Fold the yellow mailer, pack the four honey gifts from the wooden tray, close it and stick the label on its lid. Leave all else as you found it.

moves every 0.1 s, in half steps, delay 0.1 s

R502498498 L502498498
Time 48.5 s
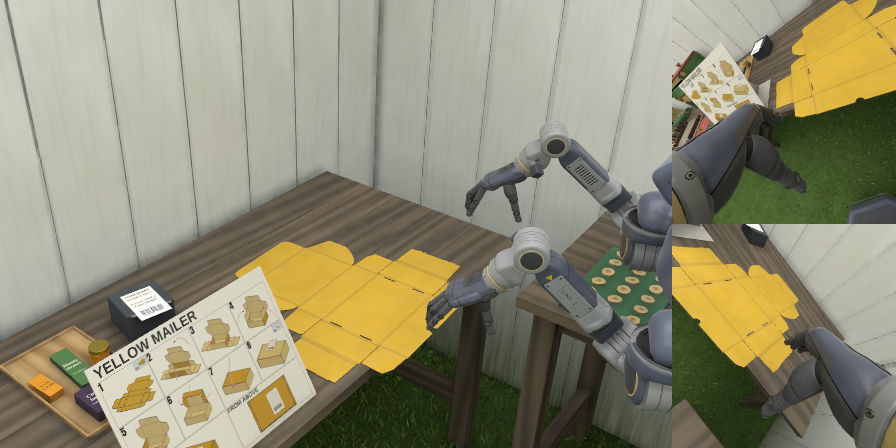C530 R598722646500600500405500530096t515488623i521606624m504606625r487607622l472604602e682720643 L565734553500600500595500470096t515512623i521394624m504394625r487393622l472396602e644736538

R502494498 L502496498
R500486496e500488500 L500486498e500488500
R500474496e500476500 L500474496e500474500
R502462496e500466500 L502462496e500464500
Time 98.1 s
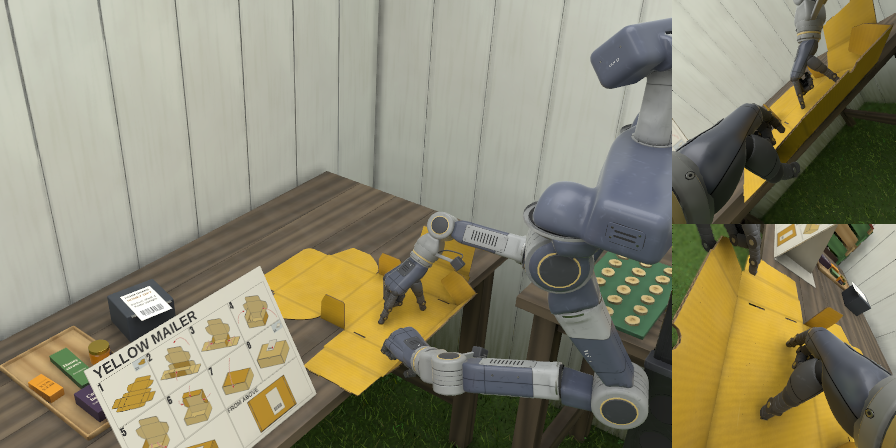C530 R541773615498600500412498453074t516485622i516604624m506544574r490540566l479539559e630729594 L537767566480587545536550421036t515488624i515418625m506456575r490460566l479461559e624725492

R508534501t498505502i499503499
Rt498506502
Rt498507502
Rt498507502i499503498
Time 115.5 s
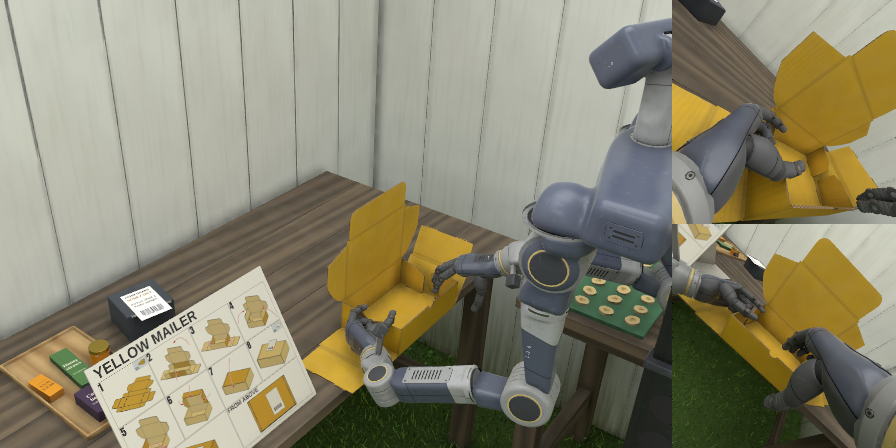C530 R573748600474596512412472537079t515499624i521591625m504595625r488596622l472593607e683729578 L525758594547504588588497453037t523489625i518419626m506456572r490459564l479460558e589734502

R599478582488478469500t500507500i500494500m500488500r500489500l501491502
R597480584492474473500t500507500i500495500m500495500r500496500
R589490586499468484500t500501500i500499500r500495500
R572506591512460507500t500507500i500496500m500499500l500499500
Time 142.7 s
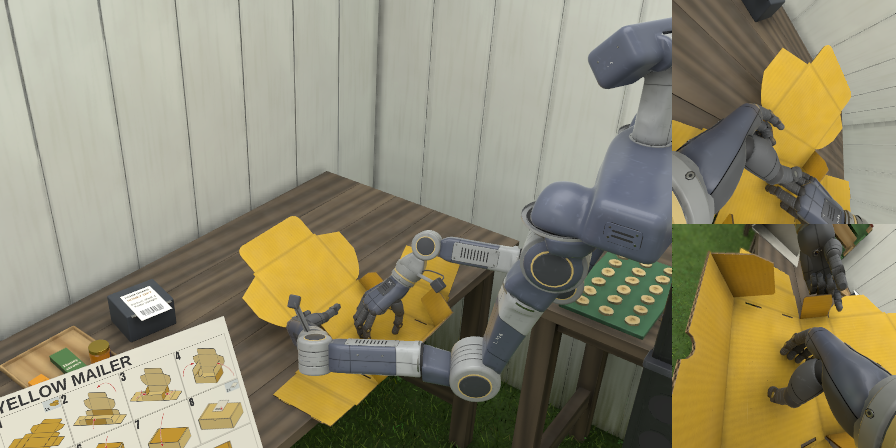C530 R528772594498600501408499460055t515511624i521582626m504582625r488582622l473584609e625728586 L493749583549511586578450462046t515495624i515412625m506456574r490460566l478461560e565729513

L525508480504498504500
Rm499500500 L534502476505500508500
L538504474505502508500i498500500
Ri500499500 L538508474506500506500i497500500
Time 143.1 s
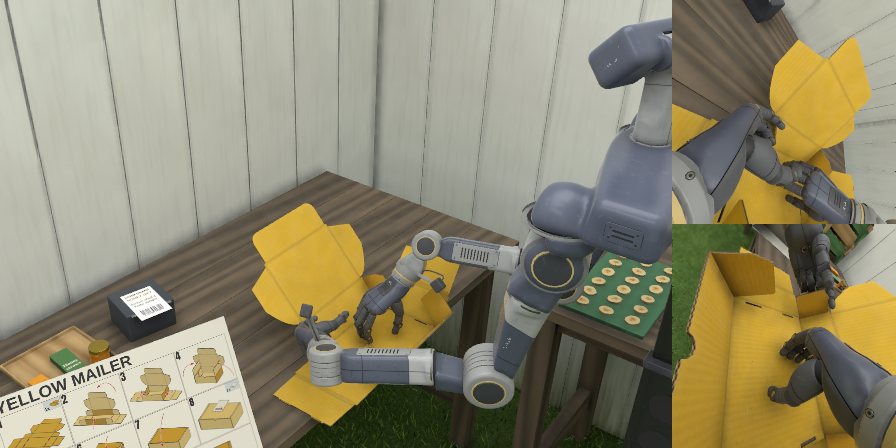C530 R528772594499600501408499460054t515512624i522580625m504582625r488582622l473584609e624728586 L498750579548511587581455461046t515495624i517412626m506456574r490460566l478461560e571731511

L536514474506500506500
Ri499500500 L534518476506500506500i496499499
L534522476506500506500i496497499
Ri500501501 L531524478506502506500i495496499
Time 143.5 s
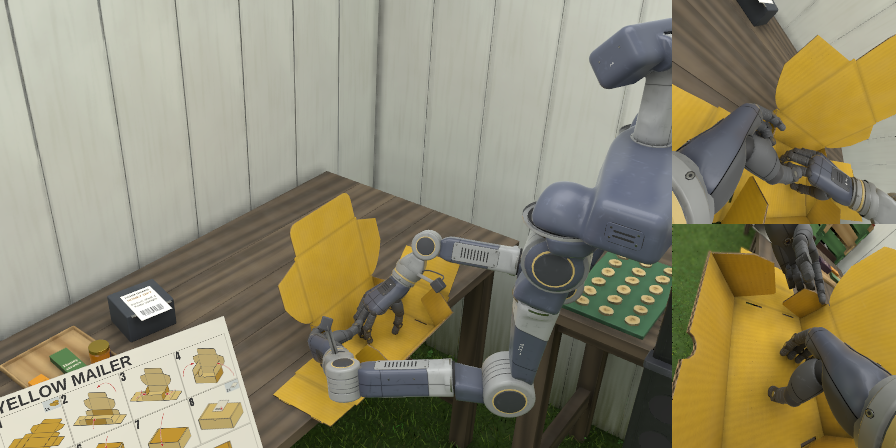C530 R528772594499600501409500460054t515512624i521580625m504582625r488582622l473584609e624728586 L505752574547510588584463460044t515495624i517415626m506456574r490460566l478461560e579733508

L519522485504502502500
Rm501499500 L508518495i495494499
Ri500501500 Li496493499
Ri500501500 Li496491499
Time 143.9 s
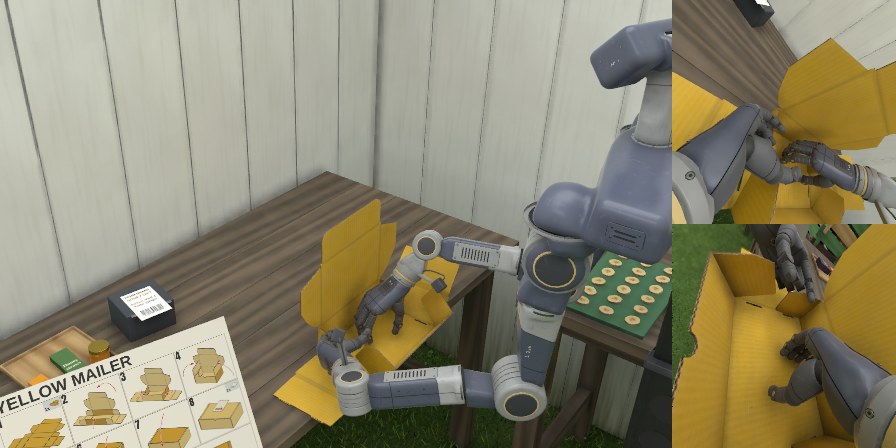C530 R528772594499600501409499460053t515513625i521581626m504582625r488582622l473584609e624728586 L509754571547509588585468458043t515495624i515416626m506456574r490460566l478461560e583734506

Ri500502500
Rt508501501 Li496490498
R512536495i500502500 L498512502i496490498
R510516495t508500500 Li496489498
R506488496 Li495488498
R508444499498506500500t505499500i501500500 Li495487497
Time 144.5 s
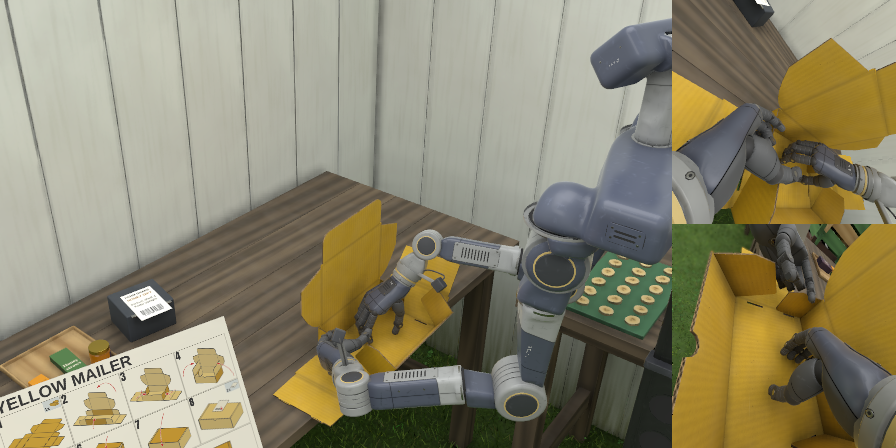C530 R529772594500600501409500460053t518514625i520583626m504582625r488582622l473584609e625728586 L509754571547509588585468458044t515495624i515416626m506456574r490460566l478461560e583734506

R512402501500516502500t496498500
R522396493500522504500t493498500i500499500 Li495486497
R527408484499528508500 Li495485497
R532444468501536514500
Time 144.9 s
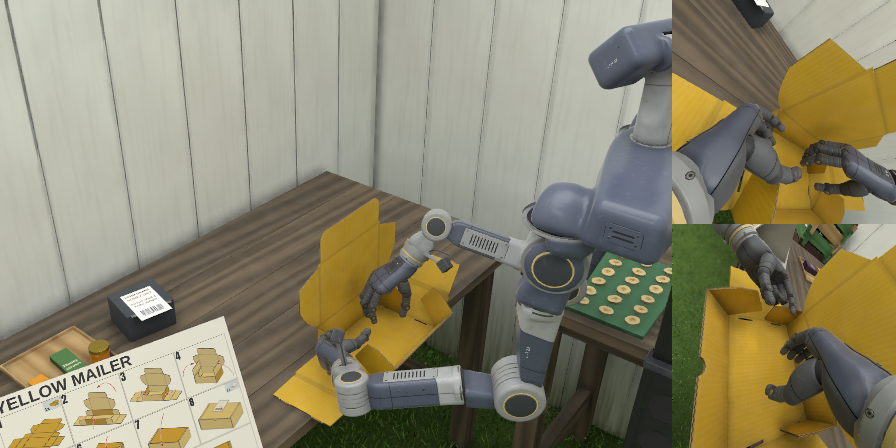C530 R532755593499600500405499469055t518512625i521583626m504582625r488582622l473584609e626729585 L508754571547509588585468458044t515495624i516415626m506456574r490460566l478461560e584734506

R537478456501544520500 L502514502i494485497
R537496448500546524500 Li494485497
R537502446500546524500 Li494485497
R535506448500546524500
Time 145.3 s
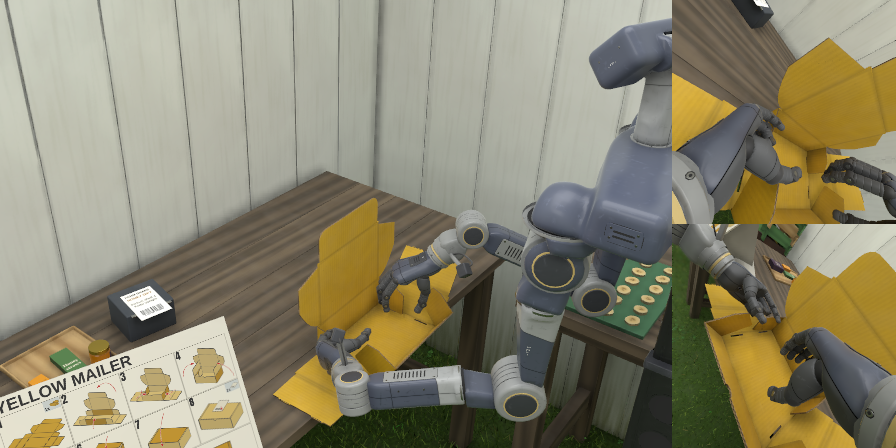C530 R538747585487599503401487495055t516512625i521582626m504582625r488582622l473584609e642733581 L509753571547509588585468458045t515495624i516413626m506456574r490460566l478461560e584734506

R531510448501546522500 Li494486496
R517520449501548520500
R501534452501550516500
R477550456501552510500
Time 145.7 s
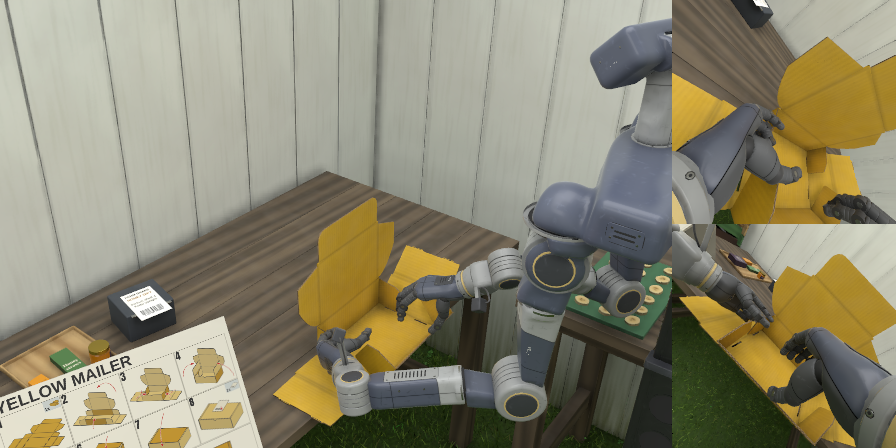C530 R546749572471595512411468533055t515512625i521582626m504582625r488582622l473584609e654734583 L509753571547509588585469458046t515495624i515411625m506456574r490460566l478461560e584734506

R462560462500550504500 Li493487497
R469542476500534500500 Li493488497
R487518491500516500500
hold
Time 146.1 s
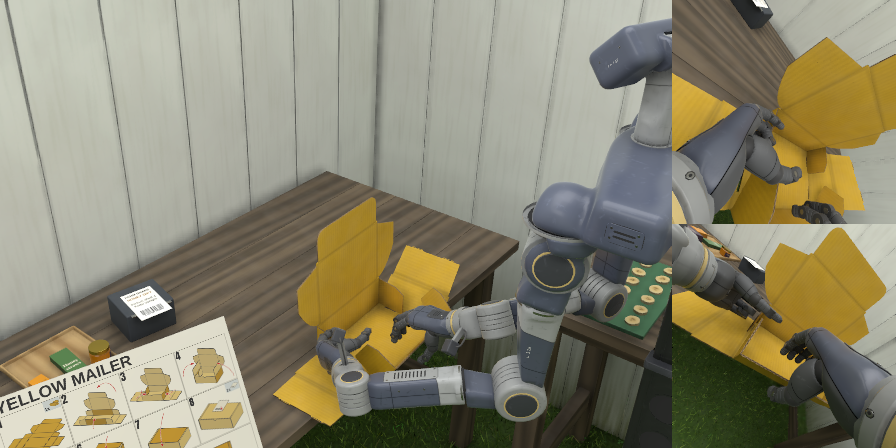C530 R540759564472593523428464560055t515512625i521582626m504582625r488582622l473584609e641733577 L509753571547509588585469458046t515495624i515411626m506456574r490460566l478461560e584734506

hold
hold
L500516502496500494500i493489497
hold
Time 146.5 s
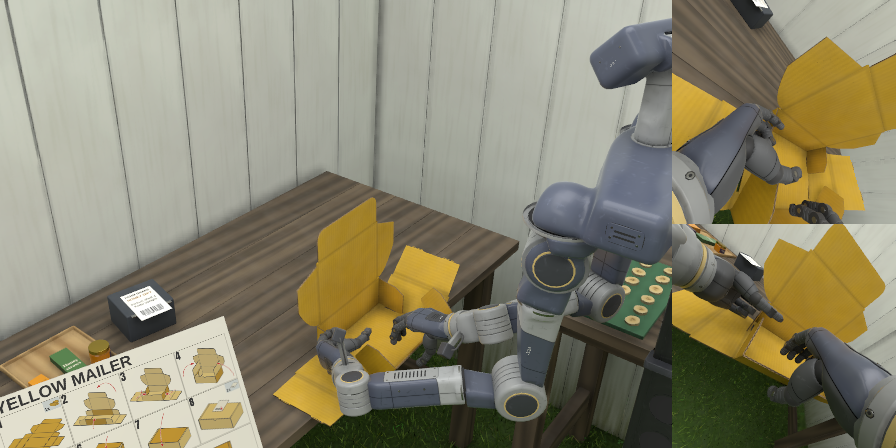C530 R540760564473593524430464561055t515512625i521582626m504582625r488582622l473584609e640732576 L509753571547509588585469458046t515495624i515411626m506456574r490460566l478461560e584734506

hold
R498502502
R496504504
R496504504
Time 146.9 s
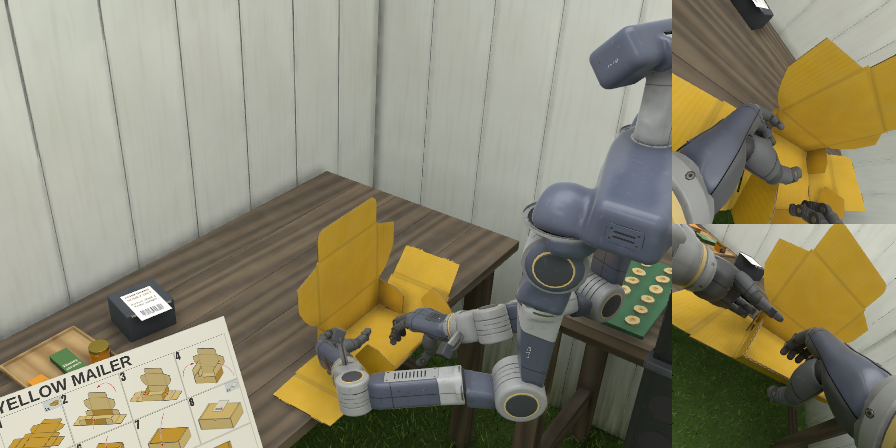C530 R540760564473593524430464561055t515512625i521582626m504582625r488582622l473584609e640732576 L509753571546509588585469458046t515495624i515411626m506456574r490460566l478461560e584734506

hold
Li493489497
hold
R494500504
R479492513
R466486524
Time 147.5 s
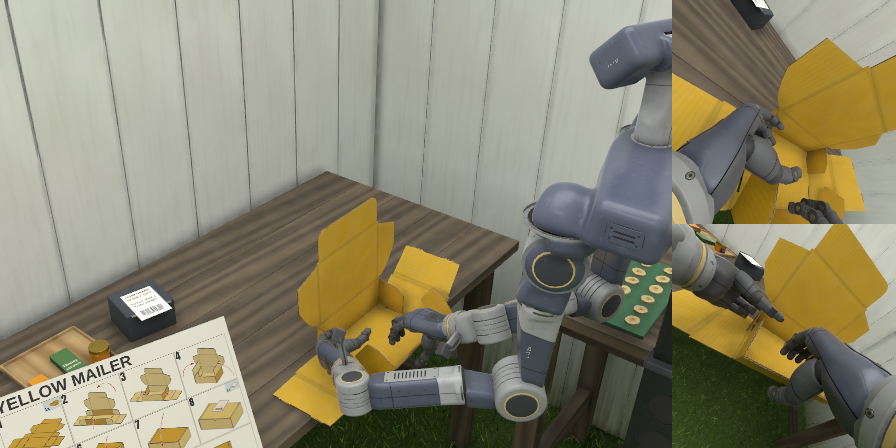C530 R539760564473593524430464561055t515512625i521582626m504582625r488582622l473584609e640732576 L509753571546509588585469458046t515495624i515412626m506456574r490460566l478461560e584734506

R464486526e483494489
R468488524 L502518502498502496500
R471490522 L504524502506500506500
R475496522t500502500 L506530500513500515500
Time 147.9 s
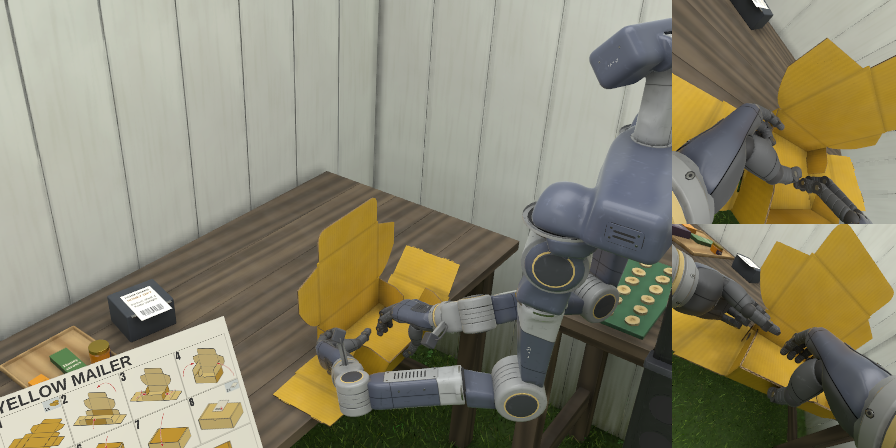C530 R532757569473593523430464561056t515510625i521582626m504582625r488582622l473584609e636731574 L509753571547509588585470458046t515495624i515412626m506456574r490460566l478461560e584734506

R485498513 L506532500515502519500
Rt500503500 L506534500515502517500i493491497
R498502502 L506532500513500513500i493492497
R506500500500498500500t500504499 L504530502507500508500
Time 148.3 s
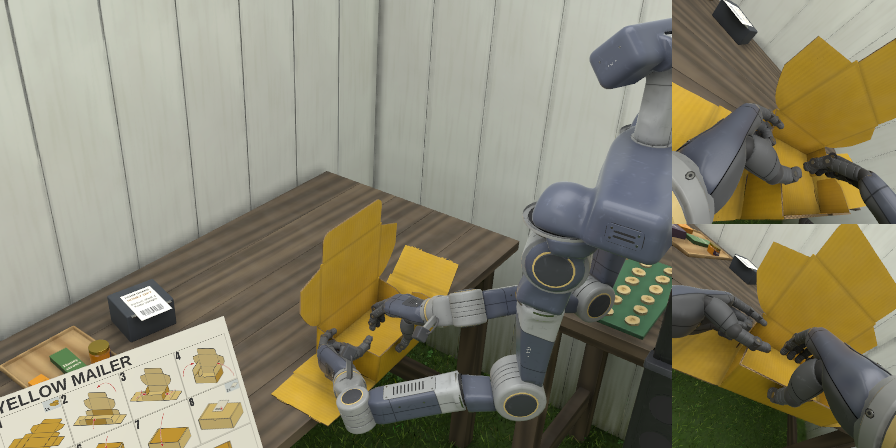C530 R529756572473593524430464561057t515510625i521582626m504582625r488582622l473584609e634731574 L509756570546505589589491455047t515495624i516409625m506456574r490460566l478461560e583734506

R532492494500492500500 Li492494497
R563484492500482500500t500501500 Lt492501500i492495498
R584474499500464500500t500499500 Lt491502500i492495498
R586468507502456502500 Lt489502499
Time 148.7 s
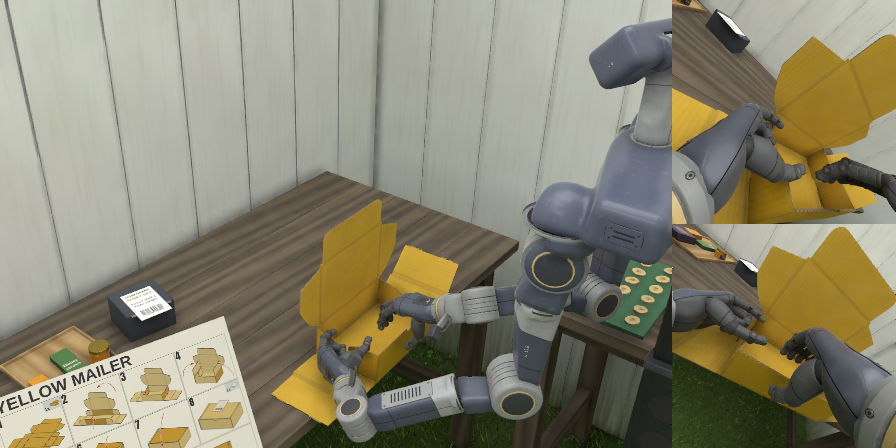C530 R536754571471593522426464556053t515513624i521582626m504582625r488582622l473584609e641733577 L509757570545504589589499455045t522493625i515410625m506456574r490460566l478461560e582734507

R554478507502472502500t500499500 Lt488503499i492496498
L504522502498502494500t488503498
Lt487503499i493497499
Lt487504499
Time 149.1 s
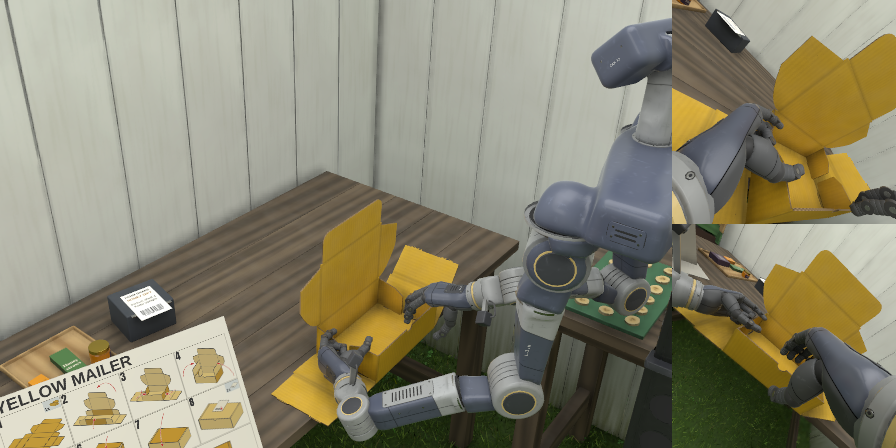C530 R549750571466593516416462539054t515512624i521582626m504582625r488582622l473584609e657734584 L509757571545504589589499455045t520493625i514409625m506456574r490460566l478461560e582734507

Lt486504499
Lt486504498i494496498
R498496506502494500500 Lt492500499i498499499
R495482520508474499500 Lt496494500i501506500m500500498r500500498l500500499
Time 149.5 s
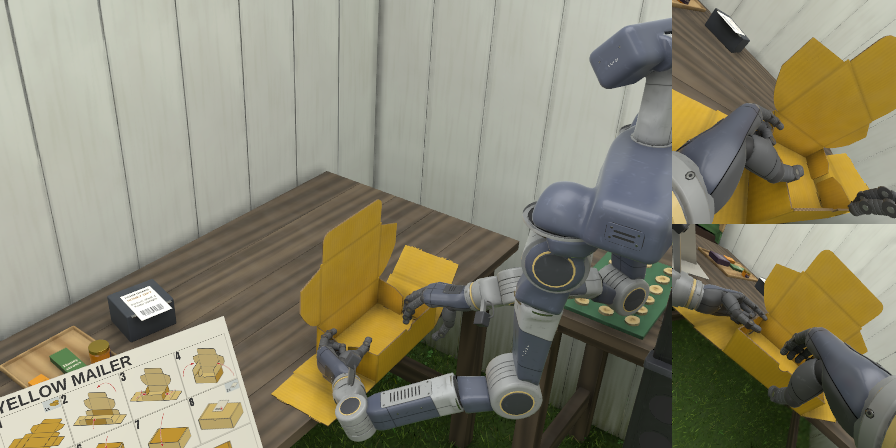C530 R548750571466593516416463539054t515512624i521582626m504582625r488582622l473584609e657734584 L509757571545504589589498455045t518494625i514411625m506456574r490460566l478461560e581734507

R492470534512458497500 L506524500498500496500t497491500i501510500m500500497r500500497l501500497
R493464542514452497500 Lt496496500i499506500m500500497
R497464546516452499500 Lt495502500i498501500m500500497r500500497l501499497
R506466559518452499500 Lt494504500i497499500m500500497r500500497
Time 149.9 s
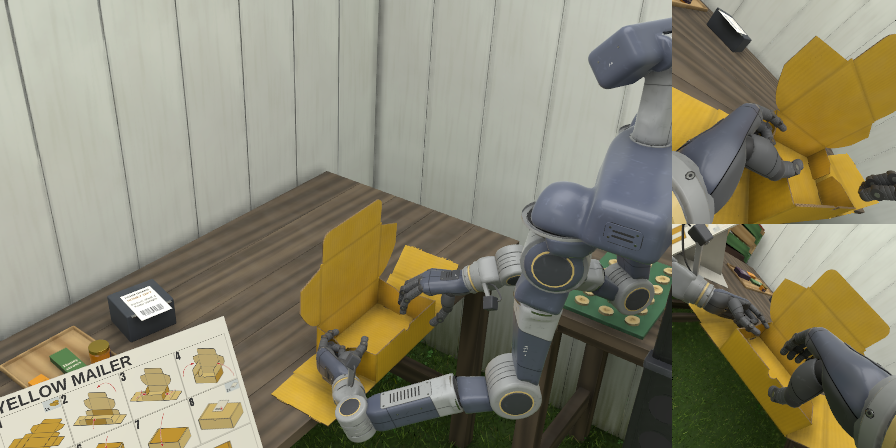C530 R547744577464592514408462512054t515512624i521582626m504582625r488582622l473584609e660734585 L509758571545504589589498455034t521486625i518417626m506456572r490460564l479461557e582734507

R516470571520454497500 Lt494504500i497498500m500500497l500499498
R527476586520456497500 Lt493504500m500500499r499499499
R538478599520458497500 Li496499500m500500501r499499501l500500501
R544480603520458497500 Lt493504499m500500502
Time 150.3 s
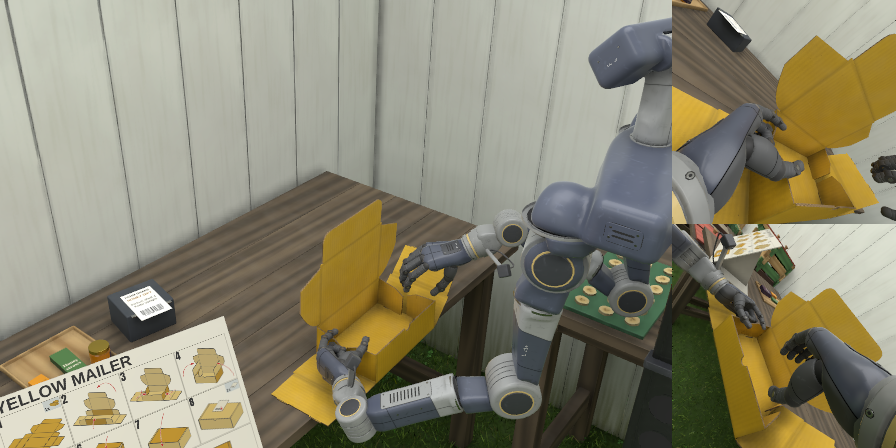C530 R549738590461591514409464480054t515512624i521582626m504582625r488582622l473584609e660734583 L509758571545504589589498455038t522488625i519415626m506456568r490460561l479460555e581734507

R544484601518462497500 Li496499499m500500502r500500502l500501502
R548490599514474501500 Lm500500502
R554496600510484503500 Lr500500501
R560500598508490504500 Lt493504500i496498500m500500501r500500501l501500501
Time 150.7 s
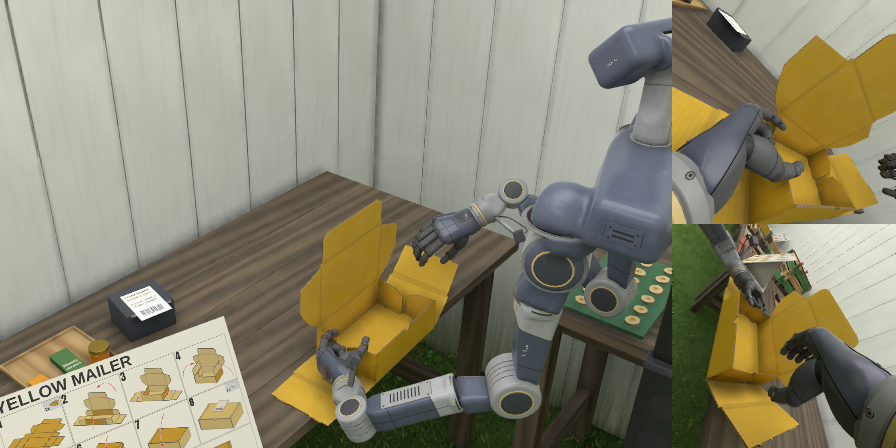C530 R560734616457589515419470449054t515512624i521582626m504582625r488582622l473584609e650734582 L509758571545504589589498455038t522489625i519415626m506456571r490459563l478461557e581734507

R560502598508492504500e451494521 Lm500500501
R560502598506494504500e444490531 Lr500500501
R554510592504492506500e449488543 L508518501m500500501
R537538578501484512500e461486548
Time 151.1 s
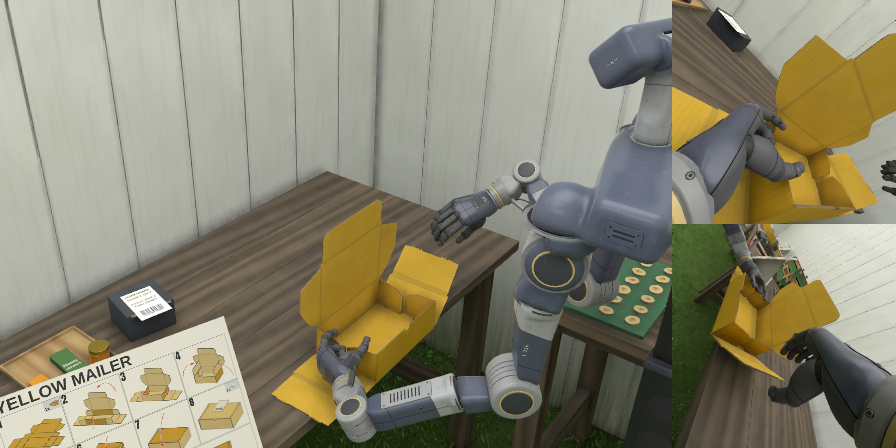C530 R573734638452586517424469442054t515512624i521582626m504582625r488582622l473584609e639732587 L509758571545504589589498455040t522490625i519414626m506456572r490459564l479461558e582734507

R514566559497476518500e467486548
R488586531493470522500
R469592508491470521500
R474564498493480514500
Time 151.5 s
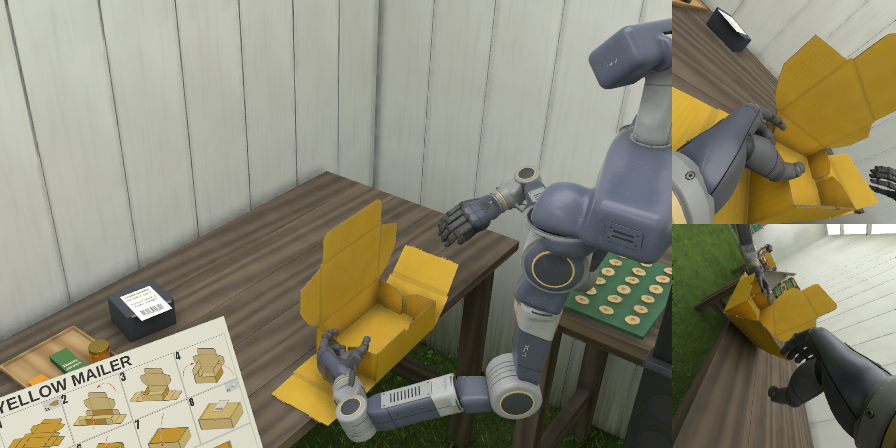C530 R576746651439579505440458432054t515512624i521582626m504582625r488582622l473584609e632729597 L509758571545504589589498455040t522491625i519414626m506456573r490459564l479461558e582734507

R488528495498490504500
hold
hold
hold
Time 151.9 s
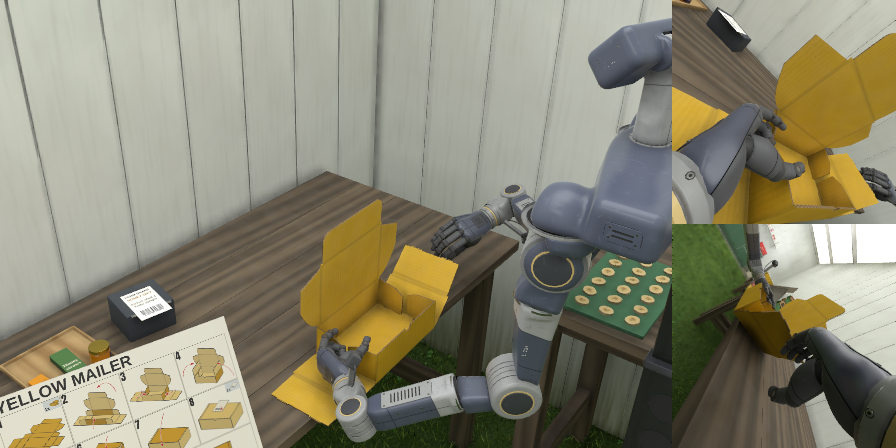C530 R572755651434575496450452427054t515512624i521582626m504582625r488582622l473584609e630728602 L509758571545504589589498455040t522491625i519415626m506456573r490459564l479461558e582734507

hold
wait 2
R500500496
hold
hold
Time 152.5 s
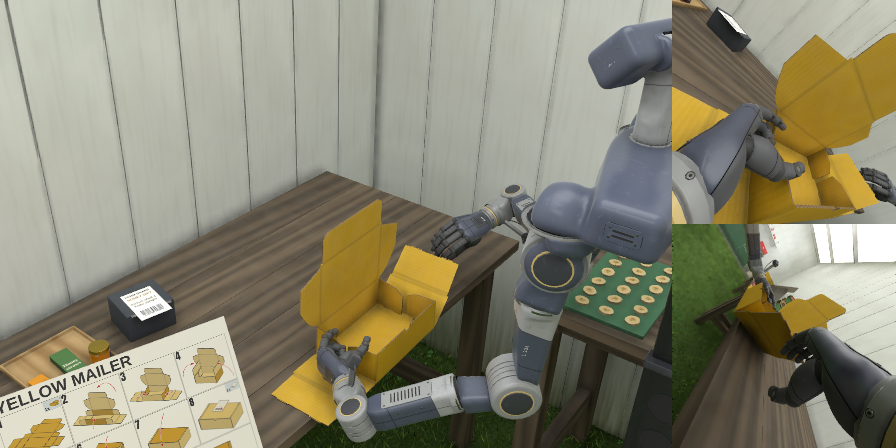C530 R572755650434575496450453427054t515512624i521582626m504582625r488582622l473584609e630728601 L509758571545504589589498455040t522491625i519415626m506456573r490459564l479461558e582734507

hold
R485496483502496500500
R470490468502494498500
R462474460500492498500
R461458457500488498500
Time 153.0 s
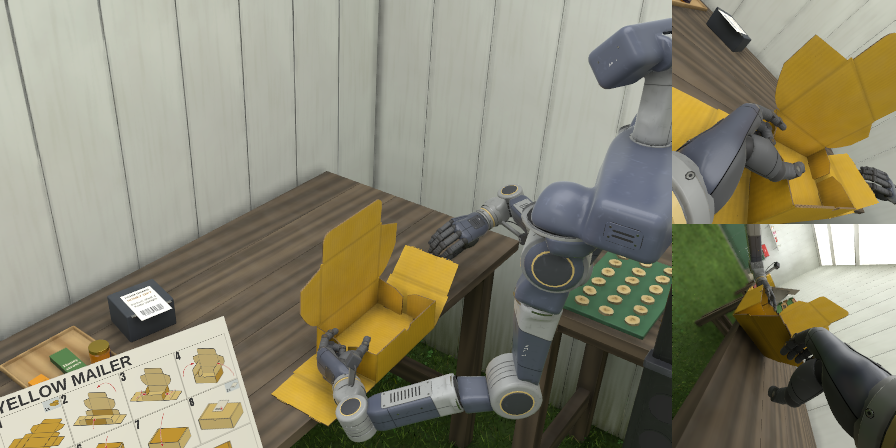C530 R569754647435576495451453426054t515512624i521582626m504582625r488582622l473584609e630729599 L509758571545504589589498455040t522491625i519415626m506456573r490459564l479461558e582734507

R455454453500486498500
R449458447498488498500
R444468440498488498500
R440482432498486498500m500506501
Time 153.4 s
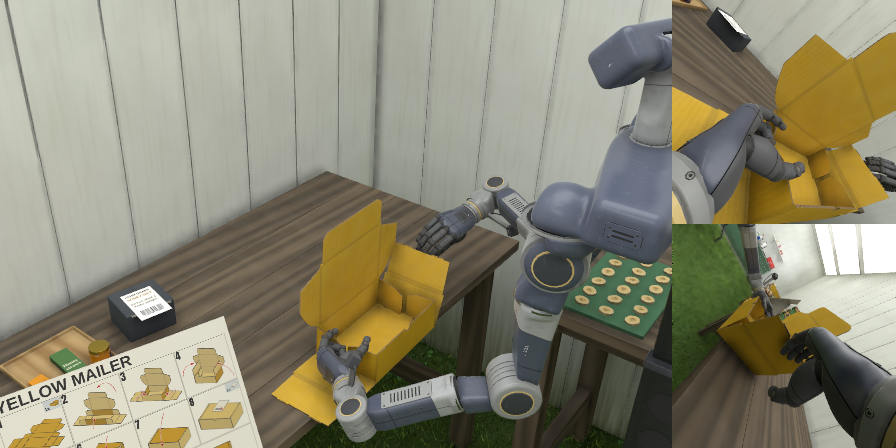C530 R560745637436577490457454422052t515512624i521582626m504577625r488582622l473584609e628728597 L509758571545504589589498455040t522491625i519414626m506456573r490459564l479461558e582734507

R436496430498484496500m500509501
R438504432498486496500m500512502e479492485 Lt494497500i497504500
R459506453500490498500m500514502 Lt494493500i498508500m500500498r500500498l500500499
Rm500510501 Lt497494500m500500497r500500497l500500497
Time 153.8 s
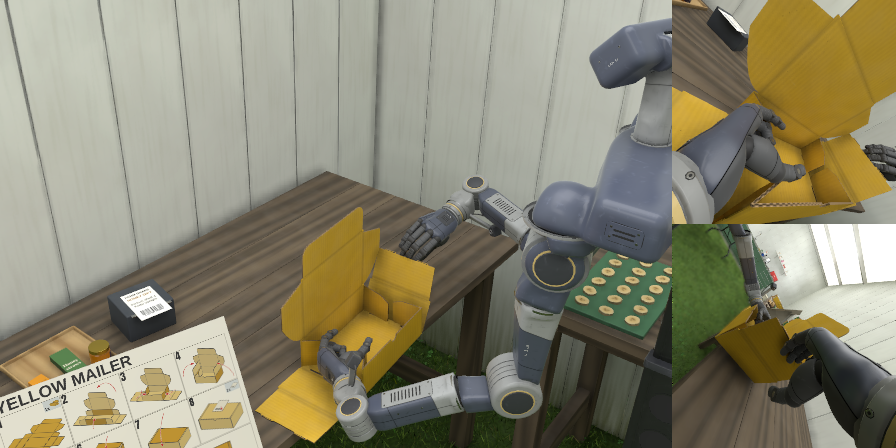C530 R548742624439577481465452419053t515512624i521582626m504578625r488582622l473584609e624727594 L509759571545505589589497455043t518493625i517414626m506456573r490459564l479461558e582734507

Rm500502500 Lt499498500i499501500m500500497
Rm500498500 Lt499506500i499493500m500500504r500500502l500500502
Rm500496500 Lr500500504
Lr500500504
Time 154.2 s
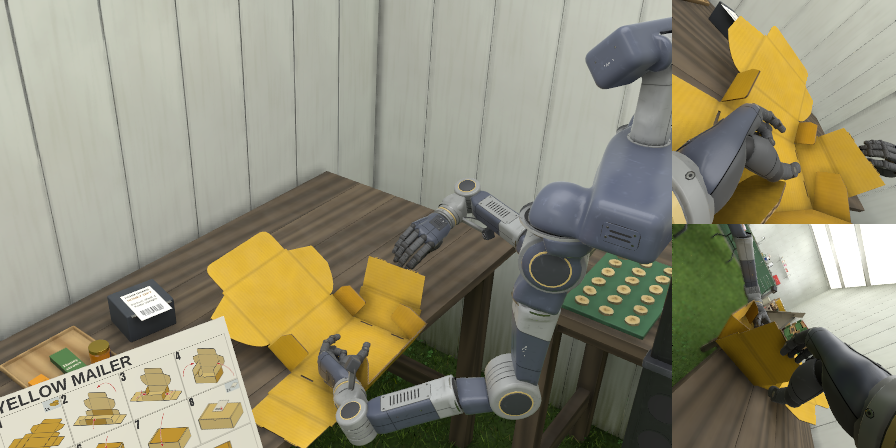C530 R546743621440577480466453419056t515512624i521582626m504585626r488582622l473584609e623727593 L509760571545504589589496455038t515490625i515416626m506457571r490460562l479461556e582734506

R502500500m500498499 Li500499499m500500501l500500502
R504500502
hold
Lt500501499
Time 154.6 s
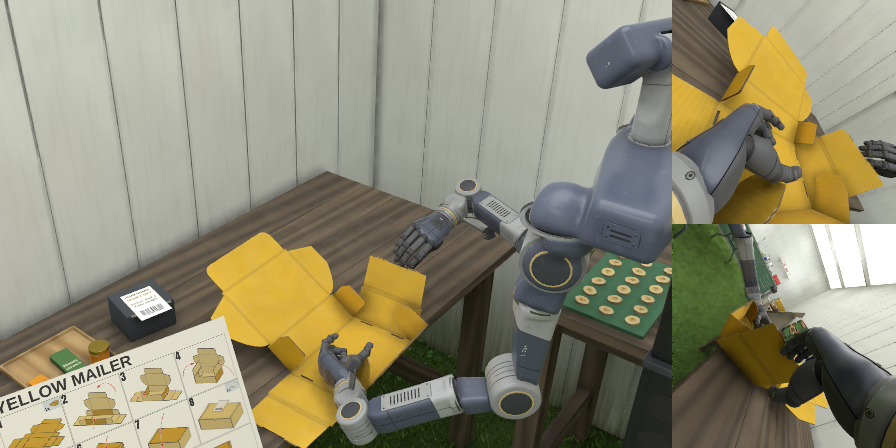C530 R546743622440577481466453419055t515512624i521582626m504582625r488582622l473584609e623727593 L509760571545504589589496455045t515494625i515412625m506456575r490460566l478461560e582734507

hold
hold
Lt499501500
L500500500498500502500
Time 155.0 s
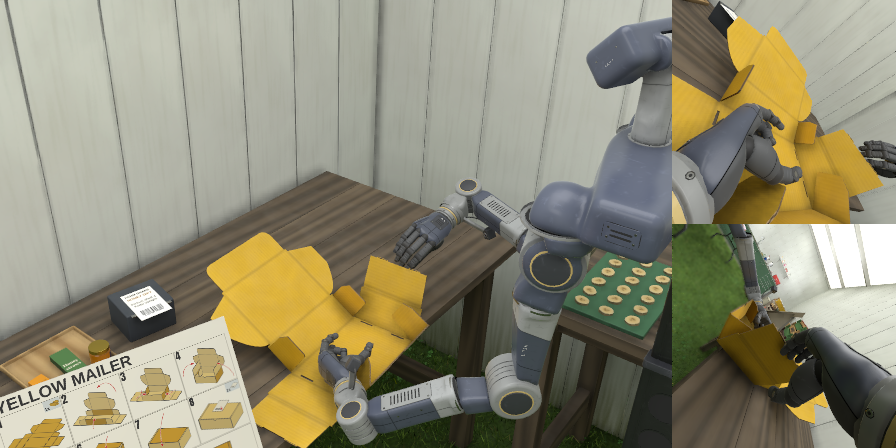C530 R546743622440577481466453419055t515512624i521582626m504582625r488582622l473584609e623727594 L510760571545504589589496455046t516495624i515412625m506456575r490460566l478461560e582734507

L498506500481502515500
L496512500464502526500
L496518504454502529500t500499500
L498520506450502529500
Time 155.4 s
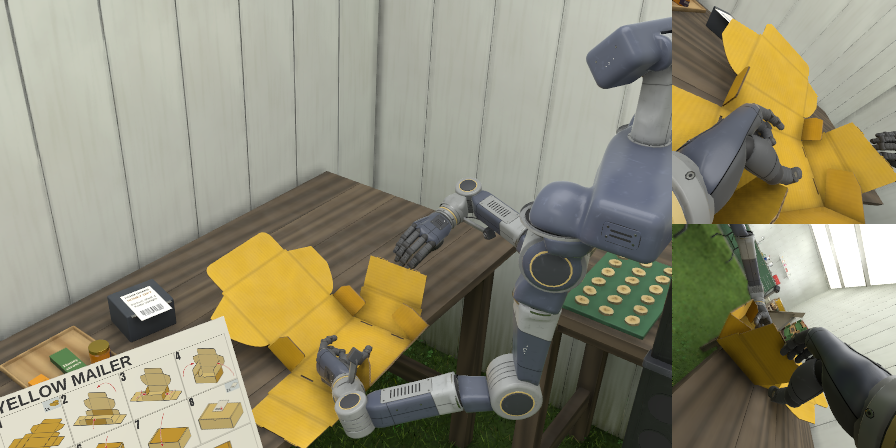C530 R546743622440577481466453419055t515512624i521582626m504582625r488582622l473584609e623727594 L509762571545521587589499454046t515496624i515412625m506456575r490460566l478461560e583734506

L499520508448500527500
L499520510450500527500
L499520508456500523500
L500520506467500518500
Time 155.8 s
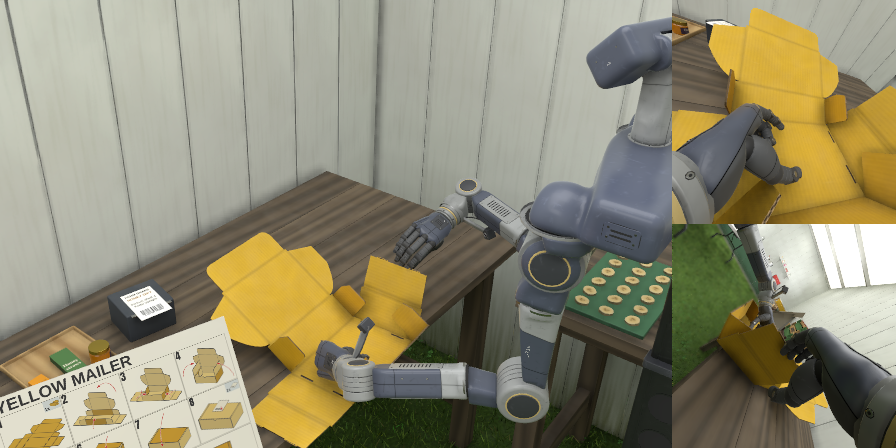C530 R546743622440577481466453419055t515512624i521582626m504582625r488582622l473584609e623727594 L508769572537561570589499454045t515495624i515412625m506456575r490460566l478461560e586734504

L500522504481500511500
L502522500
L504524498
L504532498
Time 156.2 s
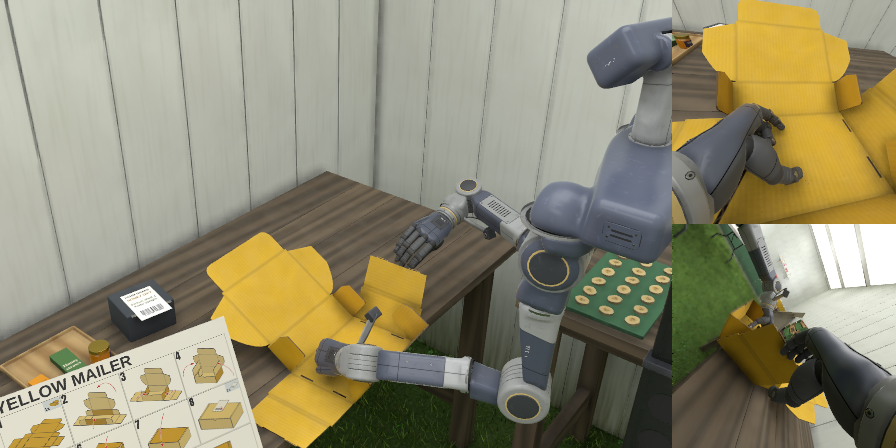C530 R546743622440577481466453419055t515512624i521582626m504582625r488582622l473584609e623727594 L507773573531574560589500454046t517496624i516413625m506456575r490460566l478461560e587734504

L506532500i497498500
Li497497501
Lt494497501
Lt493496501i496496500
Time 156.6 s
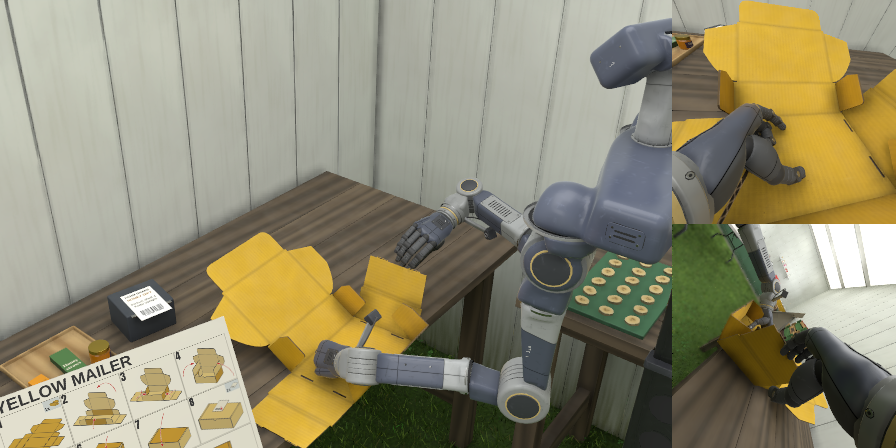C530 R547743621440577481466453418055t515512624i521582626m504582625r488582622l473584609e623726594 L506773572530573561589502454046t520497624i518414626m506456575r490460566l478461560e586734504

R494500496 Lt492496500i494495499
R478496473500498500500 Lt491496500i494494499
R459494445500494500500
R442500430498494500500m500500501 Lt490495500i494493499
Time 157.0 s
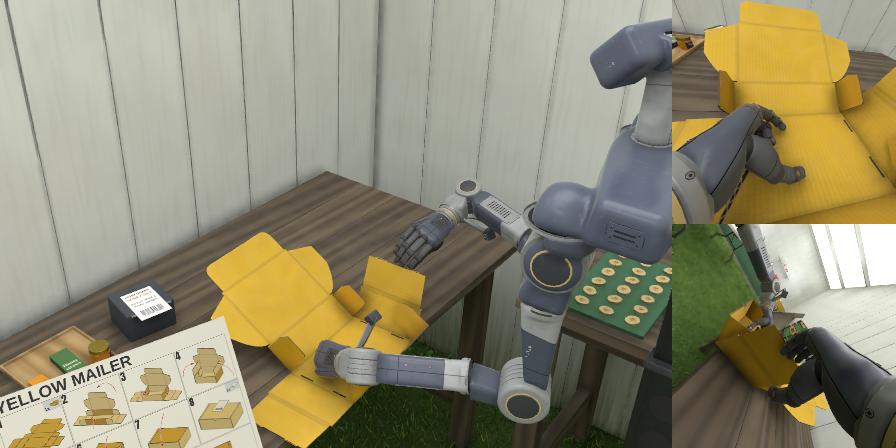C530 R545742619440577480467453418055t515512624i521582626m504582625r488582622l473584609e623727593 L506773572530573561589502454046t520497624i518414626m506456575r490460566l478461560e586734504

R432508430496496502500 Lt489495500i493493499
R438520442494496504500 Li493493498
R451530457492496505500 Lt488495499i492493498
R464540470490496507500 Lt488495499
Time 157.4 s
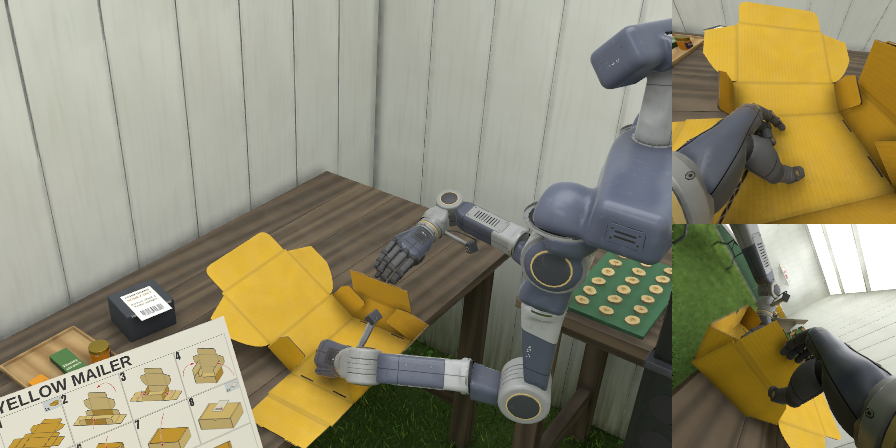C530 R532744604440576476471450418054t515512624i521581626m504582626r488582622l473584609e621726589 L506773572531573561589502454046t519496625i516414626m506456575r490460566l478461560e586734504

R475542480492496507500 Lt488494499i493493498
R485528491496496506500 Lt488494499i493492498
Lt487494499
hold
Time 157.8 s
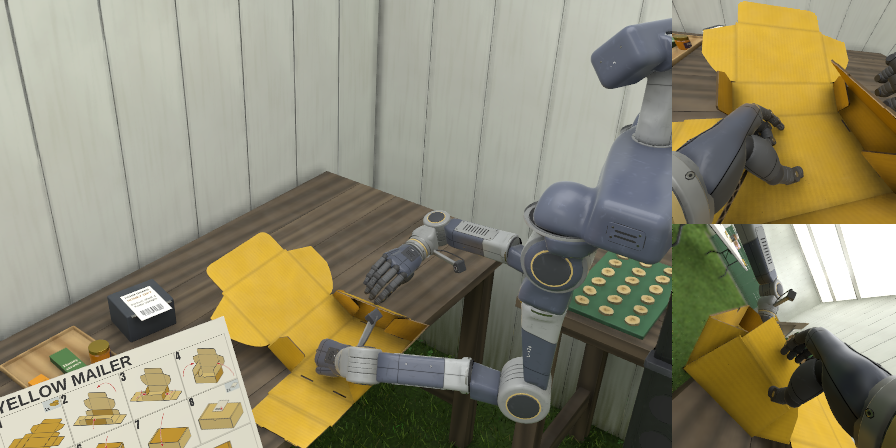C530 R527750599437571469476444421055t515512624i521583626m504582626r488582622l473584609e619725589 L507773573531573561588501453046t517496624i515413625m506456575r490460566l478461560e586734505

Ri501498499
Rt500497500i501500499m500503499r500503500l500503500 Lt488494500
R496502500500502498500t500489501i501510500m500511500r500511500l500509499 Lt489494500i494492499
R498500498502502496500t500488500i501514500m500512500r500512500l500508498
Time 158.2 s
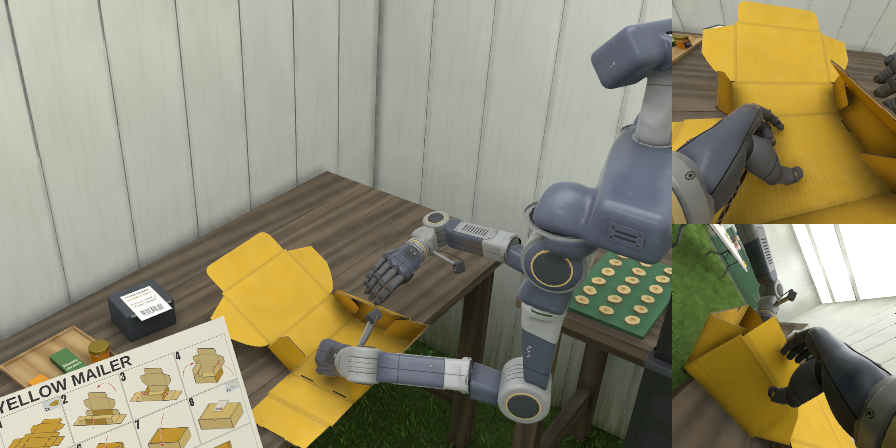C530 R527751599437571469476444421056t515511624i521583625m504583625r488583622l473585609e619725589 L507773573531573561588501453046t517495624i515412625m506456575r490460566l478461560e586734505

Ri501514500
Ri500509499l500503499 Lt490494500
R490506497502502498500i500505499l500503499
R486514495504502498500 Li494491498
